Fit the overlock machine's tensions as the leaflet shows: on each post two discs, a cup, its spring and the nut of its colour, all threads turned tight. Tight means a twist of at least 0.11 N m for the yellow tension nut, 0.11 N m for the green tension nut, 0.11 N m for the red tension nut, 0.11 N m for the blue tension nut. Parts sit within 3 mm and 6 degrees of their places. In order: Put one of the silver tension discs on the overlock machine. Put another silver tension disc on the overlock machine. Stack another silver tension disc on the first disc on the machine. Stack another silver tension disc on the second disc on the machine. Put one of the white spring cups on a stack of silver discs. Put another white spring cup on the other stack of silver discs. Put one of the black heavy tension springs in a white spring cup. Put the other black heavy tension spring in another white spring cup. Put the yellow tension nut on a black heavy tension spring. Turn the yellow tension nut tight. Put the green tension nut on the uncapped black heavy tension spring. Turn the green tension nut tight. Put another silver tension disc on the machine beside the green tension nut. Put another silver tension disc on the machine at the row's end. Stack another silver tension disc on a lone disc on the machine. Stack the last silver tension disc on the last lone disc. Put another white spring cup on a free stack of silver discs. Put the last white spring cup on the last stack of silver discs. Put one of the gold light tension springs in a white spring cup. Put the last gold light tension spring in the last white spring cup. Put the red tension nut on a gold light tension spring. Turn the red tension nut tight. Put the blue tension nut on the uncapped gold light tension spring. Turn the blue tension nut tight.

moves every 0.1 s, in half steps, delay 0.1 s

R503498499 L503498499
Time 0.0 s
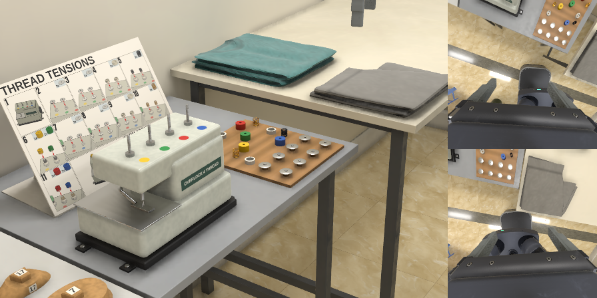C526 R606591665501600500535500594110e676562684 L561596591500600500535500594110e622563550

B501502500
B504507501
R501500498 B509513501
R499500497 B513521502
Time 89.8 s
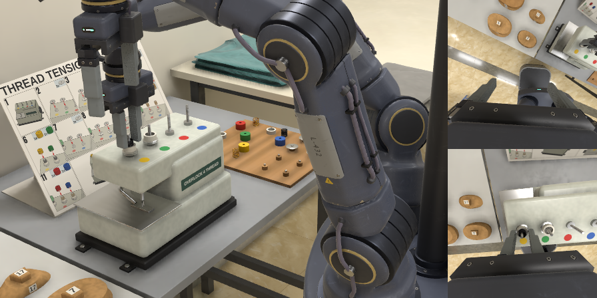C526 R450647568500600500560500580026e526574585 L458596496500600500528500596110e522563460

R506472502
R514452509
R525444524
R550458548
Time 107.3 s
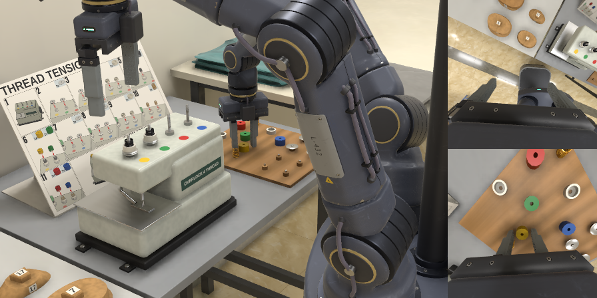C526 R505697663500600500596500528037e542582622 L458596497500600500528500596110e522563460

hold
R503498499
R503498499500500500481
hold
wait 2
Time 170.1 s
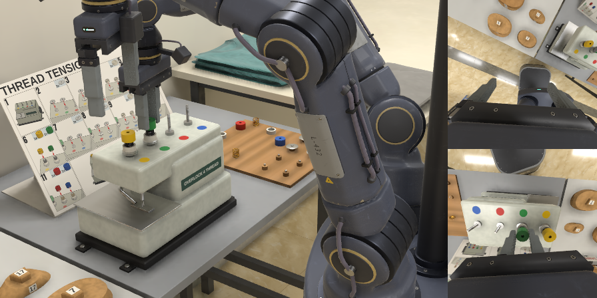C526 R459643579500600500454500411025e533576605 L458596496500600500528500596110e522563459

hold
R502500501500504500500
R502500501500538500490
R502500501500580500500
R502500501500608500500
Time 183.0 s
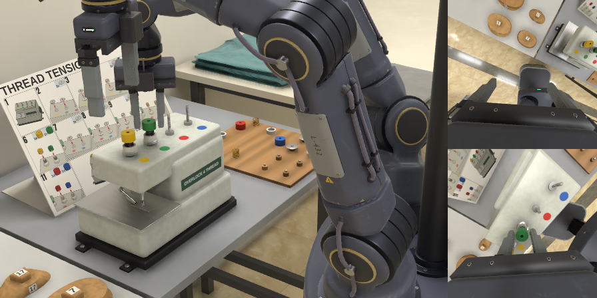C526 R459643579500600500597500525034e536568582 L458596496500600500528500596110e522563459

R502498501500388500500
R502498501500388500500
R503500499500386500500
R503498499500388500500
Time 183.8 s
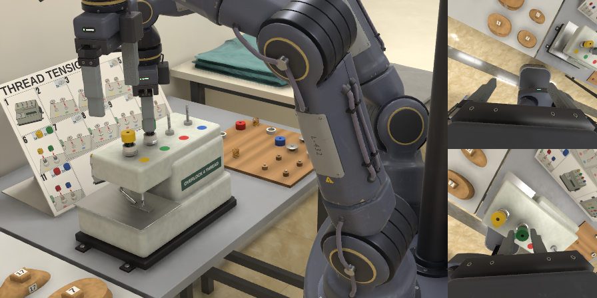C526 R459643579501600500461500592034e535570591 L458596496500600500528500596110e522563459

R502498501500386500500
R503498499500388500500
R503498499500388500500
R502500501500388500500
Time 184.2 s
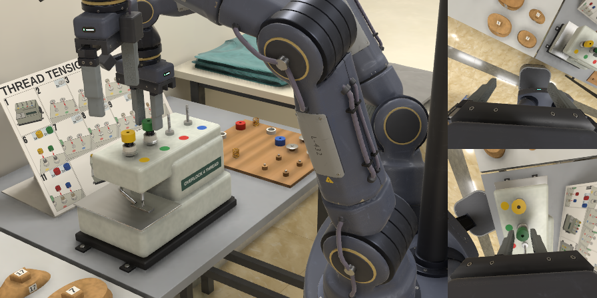C526 R459643579501600500410500544034e534572596 L458596496500600500528500596110e522563459

R502500501500390500500
R502498501500388500500
R502498501502390501500
R502500501501388503500
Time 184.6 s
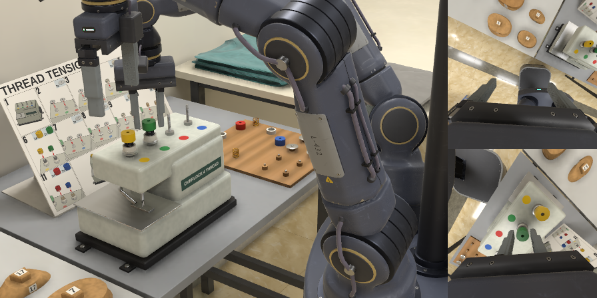C526 R459643579500600501410501457034e533573600 L458596496500600500528500596110e522563459

R503500499500388500500
R503498499500392500500
R500498500500428500500
R502498501500466500500
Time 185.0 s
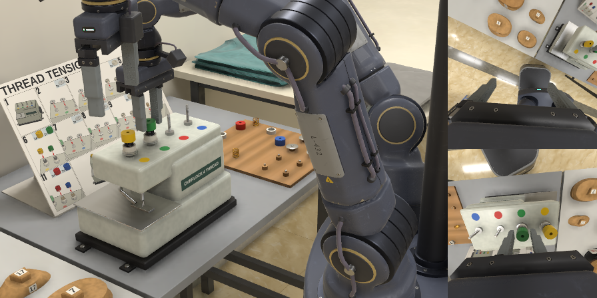C526 R459643580500600500453500412034e533575604 L458596496500600500528500596110e522563459

hold
R503498499500500500484
hold
hold
hold
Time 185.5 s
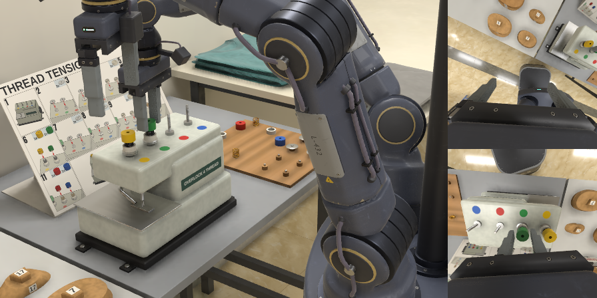C526 R459643579500600500454500411033e533576604 L458596496500600500528500596110e522563459

hold
hold
R502500501500504500500
R502500501500538500490
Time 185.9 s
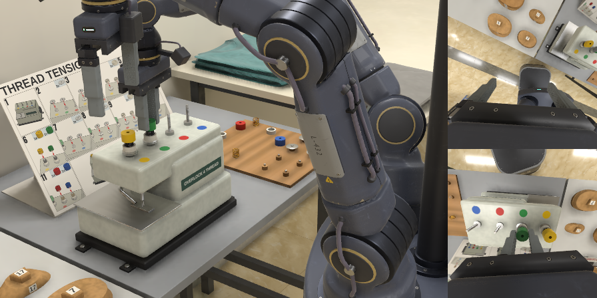C526 R459643579500600500451500413025e533576604 L458596496500600500528500596110e522563459

R502500501500582500500
R502500501500608500500
R502500501500612500500
R502500501500614500500
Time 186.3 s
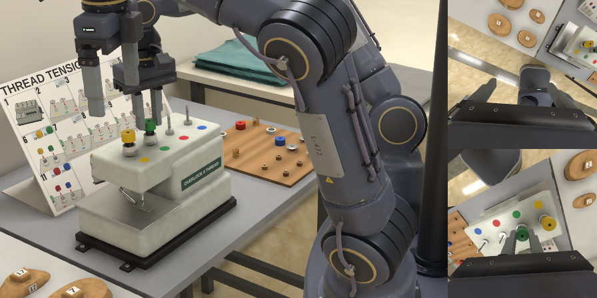C526 R459643579501600500408501461025e533574600 L458596496500600500528500596110e522563459

R502500501500616500500
R502500501500612500500
R502500501500614500500
R502500501500614500500
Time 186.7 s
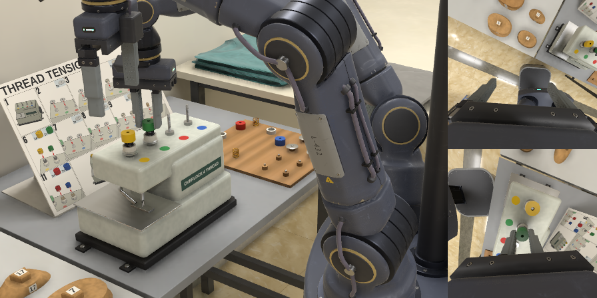C526 R459643579501600500409501542025e534572596 L458596496500600500528500596110e522563459

R504500501500612500500
R504500500500614500500
R504500500500616500500
R503500499500616500500
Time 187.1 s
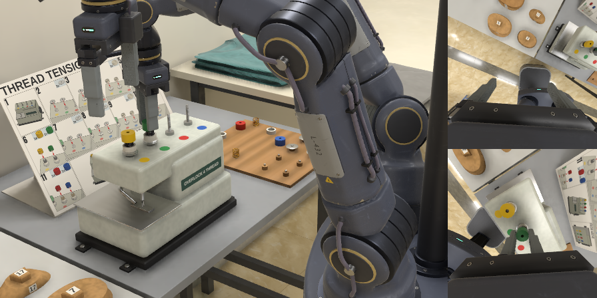C526 R459643579500600500469500595025e535570592 L458596496500600500528500596110e522563459

R503500499500614500500
R503500499500614500500
R503500499500614500500
R503500499498612499500
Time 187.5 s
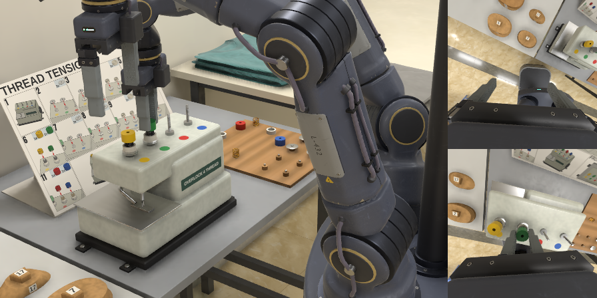C526 R459643579500600500558500582025e535569587 L458596496500600500528500596110e522563459

R503500499498616499500
R503500499500614500500
R503500499500612500500
R503500499500614500500
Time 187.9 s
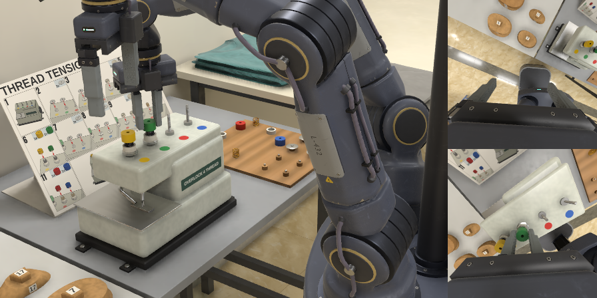C526 R459643579500600500597500522025e535568582 L458596496500600500528500596110e522563459

R503500499500614500500
R503500499500614500500
R503500499500614500500
R503500499500614500500
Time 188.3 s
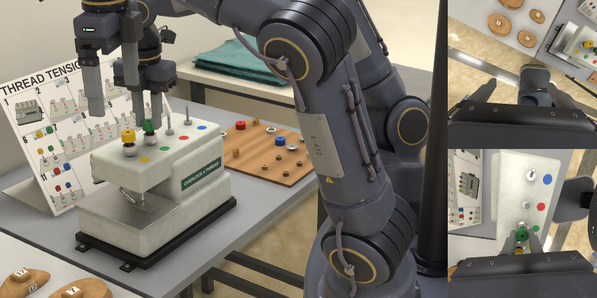C526 R459643579500600500576500436025e535567576 L458596496500600500528500596110e522563459

R503500499500614500500
R503500499500614500500
R502500501500610500500e495506456
R502500501500578500500
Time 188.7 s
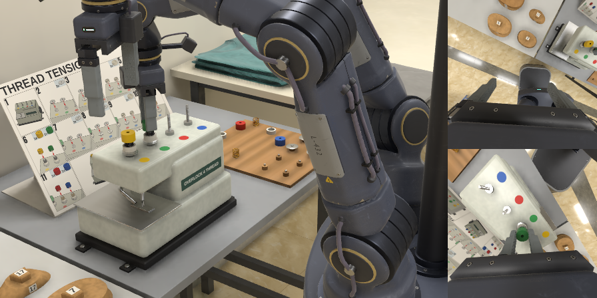C526 R459643579500600500507500400025e535568568 L458596496500600500528500596110e522563459

R502500501500532500500
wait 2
R502500501500500500510
R502500501500500500508
hold
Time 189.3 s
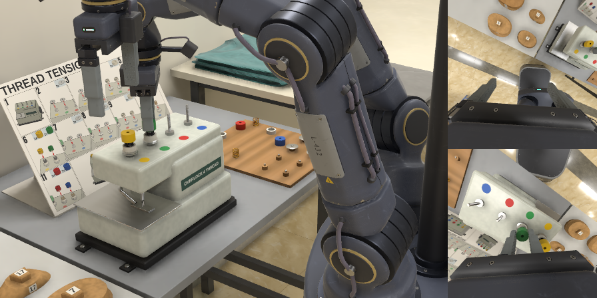C526 R459643579500600500500500400025e534568566 L458596496500600500528500596110e522563459

hold
hold
R503498499499488502500
R503498499499470502500
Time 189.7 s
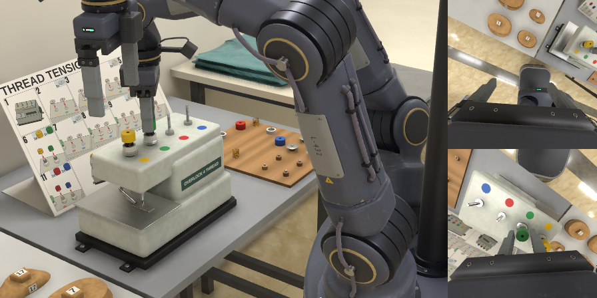C526 R459644579500600500503500400033e534568567 L458596496500600500528500596110e522563459

R502498501500440500500
R502498501502410501500
R502498501500394500500
R504498501500388500500
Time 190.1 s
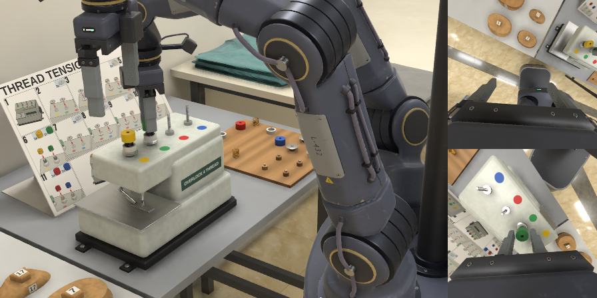C526 R458643579500600500550500413033e535567572 L458596496500600500528500596110e522563459

R502500501500390500500
R502500501500388500500
R502498501500390500500
R502498501500390500500
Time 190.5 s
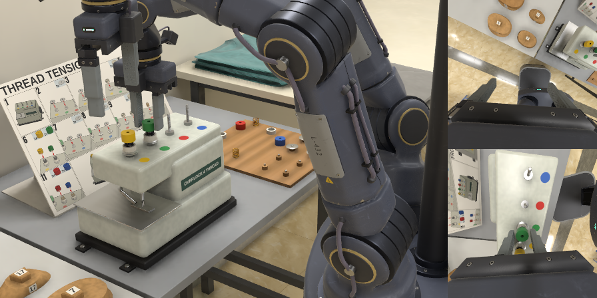C526 R459644579500600500597500475033e535568578 L458596496500600500528500596110e522563459

R503498499500386500500
R502498501500390500500
R502498501500388500500
R502500501500390500500
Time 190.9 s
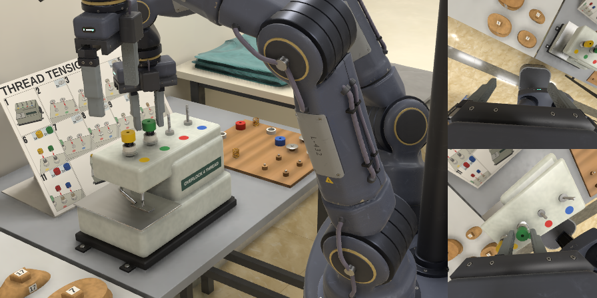C526 R459643579500600500579500562033e535568584 L458596496500600500528500596110e522563459

R503500499500390500500
R504498500500390500500
R504498501500388500500
R502498501500388500500
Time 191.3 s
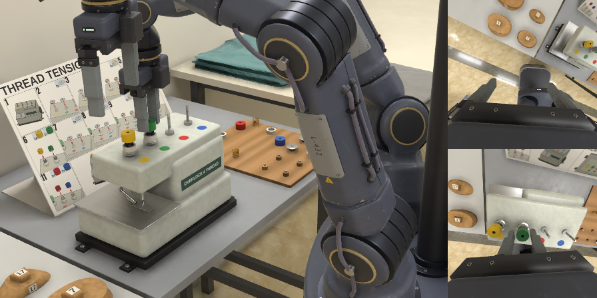C526 R459643579501600500520500598033e535569589 L458596496500600500528500596110e522563459

R502500501500388500500
R502500501499390502500
R502498501499388502500
R503498499502390501500
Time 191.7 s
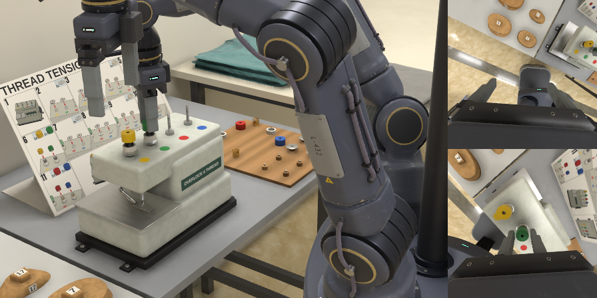C526 R459644579500600499443501582033e535571594 L458596496500600500528500596110e522563459

R503498499502388501500
R502500501500388500500
R502498501500388500500
R502498501500390500500
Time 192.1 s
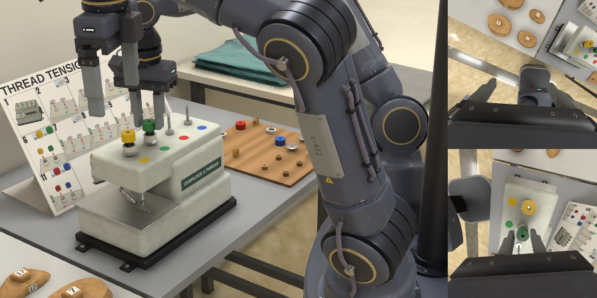C526 R459644579501600500401501515033e534572598 L458596496500600500528500596110e522563459

R502498501502390501500
R502500501502390501500
R503500499500388500500
R503500499500392500500
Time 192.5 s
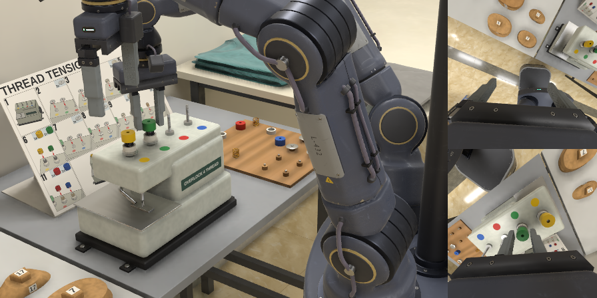C526 R459643579500600500427500432033e533574602 L458596496500600500528500596110e522563459

R502498501500424500500
R503498499500468500500
hold
R501498498500500500485
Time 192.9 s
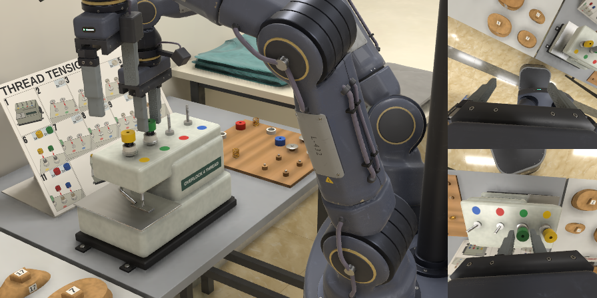C526 R459643579500600500454501411033e533575604 L458596496500600500528500596110e522563459

R500498500
hold
hold
R503500499499504502500
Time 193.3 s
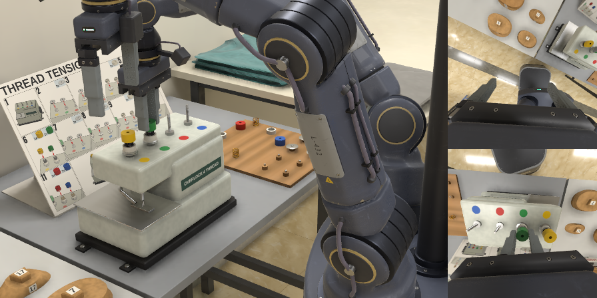C526 R459643579500600501454501411025e533576603 L458596496500600500528500596110e522563459

R503500499499538502500
R503500499500580500500
R502500501500604500490
R502500501500610500500
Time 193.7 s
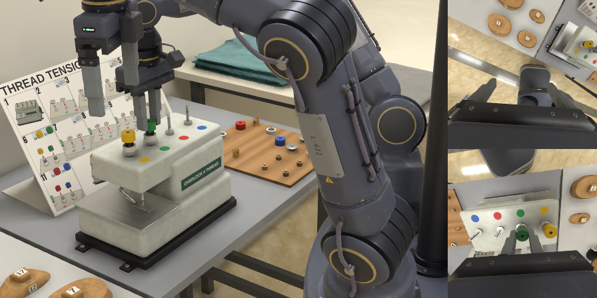C526 R459643579500600501425500434025e533574601 L458596497500600500528500596110e522563459

R502500501498614499500
R503500499498614499500
R503500499500610500500
R503500499500612500500
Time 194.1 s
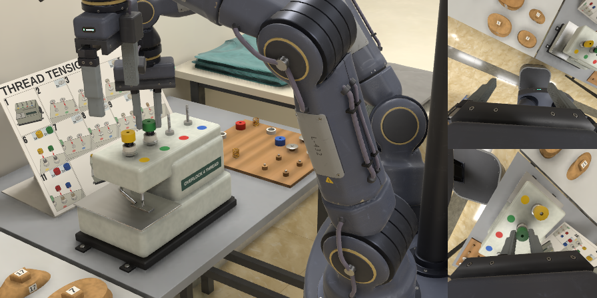C526 R459643579500600500401501510025e534572597 L458596496500600500528500596110e522563459

R503500499500612500500
R502500501500612500500
R504500501500612500500
R504500500500614500500
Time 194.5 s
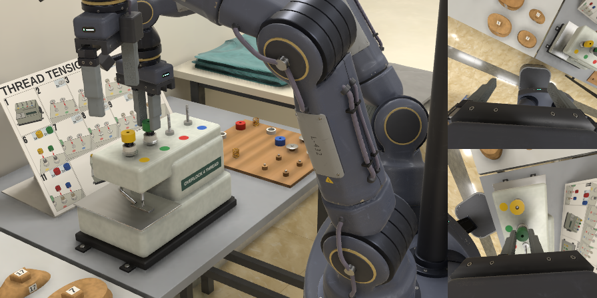C526 R459643579500600500439500579025e535570593 L458596496500600500528500596110e522563459

R503500499500612500500
R503500499500612500500e500494470
R503500499499612502500
R502500501499612502500
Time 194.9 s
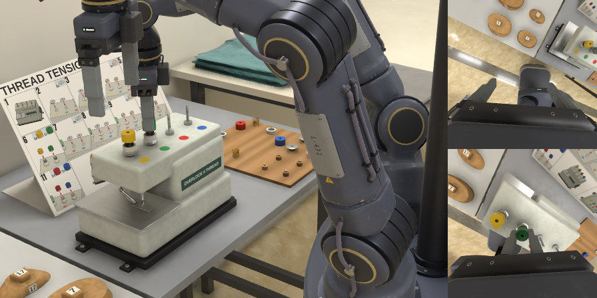C526 R459643579500600500516500599024e535569587 L458596496500600500528500596110e522563459

R502500501500612500500
R502500501498610499500
R502500501498614499500
R502500501500614500500
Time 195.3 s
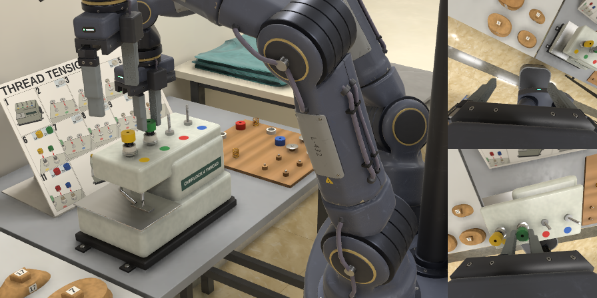C526 R459643579500600500583500556024e535568582 L458596496500600500528500596110e522563460

R502500501499612502500
R502500501499614502500
R502500501500612500500
R502500501500610500500
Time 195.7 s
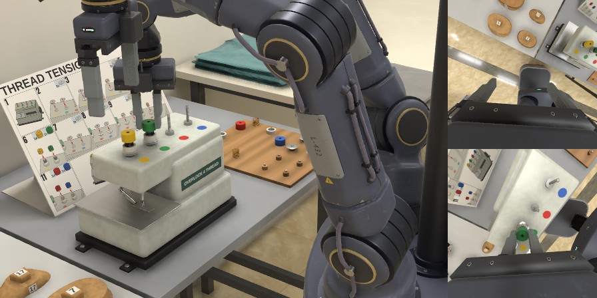C526 R459644579500600500598500478024e535568576 L458596496500600500528500596110e522563460

R502500501499592502500
R504500501500568500500
R504500501500550500500
R504500501500546500500
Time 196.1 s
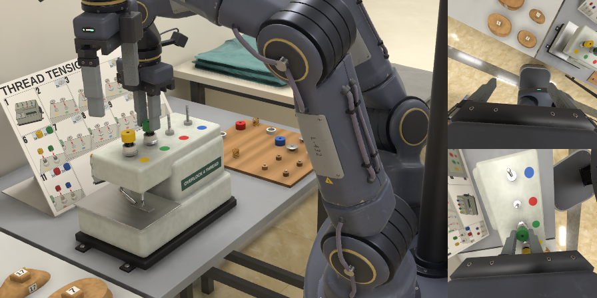C526 R458644579500600500565500424024e535568572 L458596496500600500528500596110e522563460

R504500501500548500500
R504500501500546500500
R504500501500536500500
R504500501500526500500
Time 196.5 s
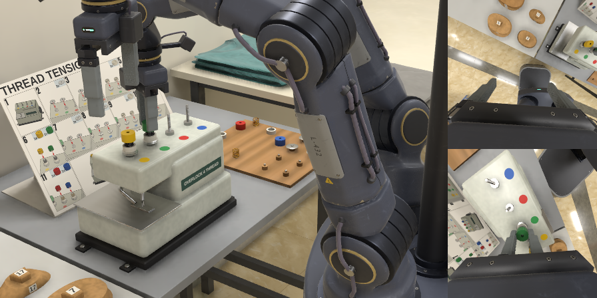C526 R458644579500600500539500408024e535568570 L458596496500600500528500596110e522563459

R504500501500518500500
R504500501500516500500
R504500501500516500500
R504500501500516500500
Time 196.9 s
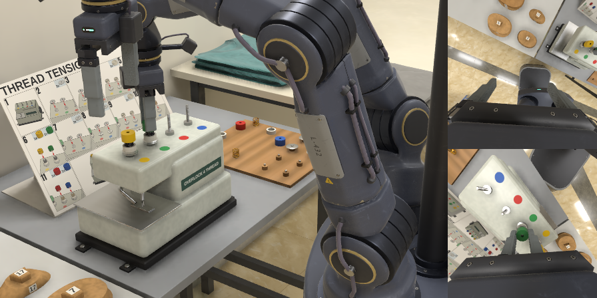C526 R458644579500600500528500404024e535568569 L458596496500600500528500596110e522563459

R504500501500516500500
R504500500500518500500
R504500500500518500500
R504500500500516500500
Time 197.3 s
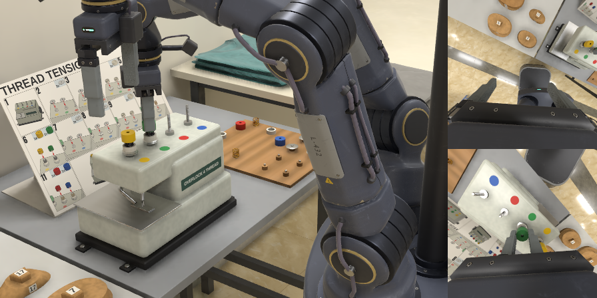C526 R458644579500600500517500401024e535568568 L458596496500600500528500596110e522563459

R502498501500494500500
hold
hold
hold
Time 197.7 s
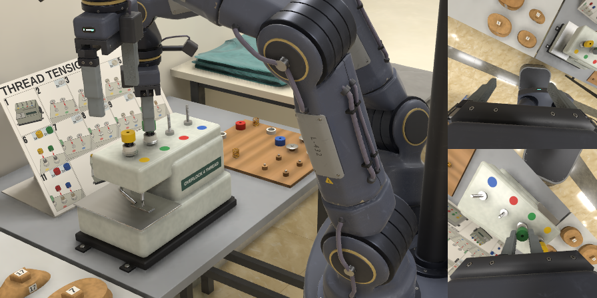C526 R458644579500600500517500401024e535568568 L458596496500600500528500596110e522563460

hold
R502498501500498500513
hold
hold
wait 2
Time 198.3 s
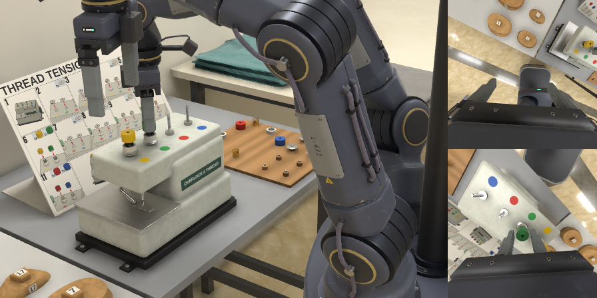C526 R458643579500600500518500402037e535568568 L458596496500600500528500596110e522563460

hold
R503500499500482500500
R503500499500452500500
R504498501500430500500
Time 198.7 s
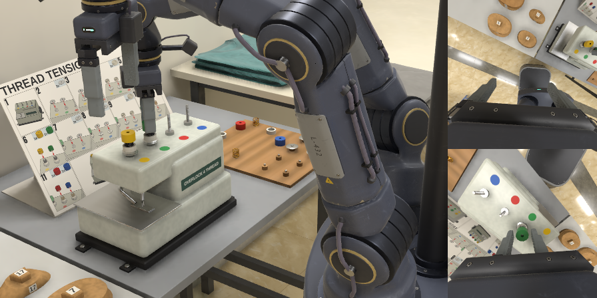C526 R458644579500600500533500405037e535568569 L458596496500600500528500596110e522563460

R504498501500422500500
R502498501500422500500
R502498501500422500500
R502492501500438500500
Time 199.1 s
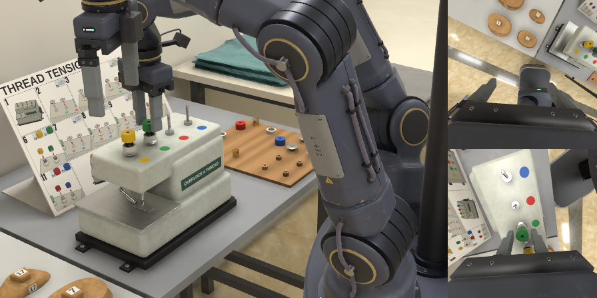C526 R459643579500600500582500443037e535568574 L458596496500600500528500596110e522563460

R502482501500468500500
R512472507
R531464520
R554468537499496502503
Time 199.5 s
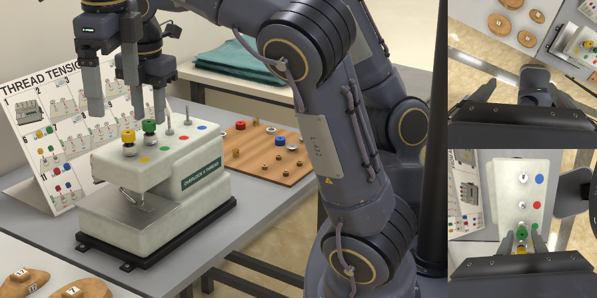C526 R463637582500600500587500450037e539566577 L458596496500600500528500596110e522563459

R577482552499486502500
R588496561500476500500
R593502566501468498500
R590506568501462498500
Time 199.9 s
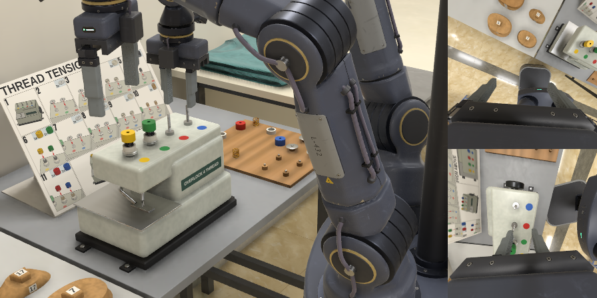C526 R480637595500600499595500468040e555561586 L458596496500600500528500596110e522563460

R589510569501460498500
R583518569500462500500
R581524570500460500500
R577532573501460498500
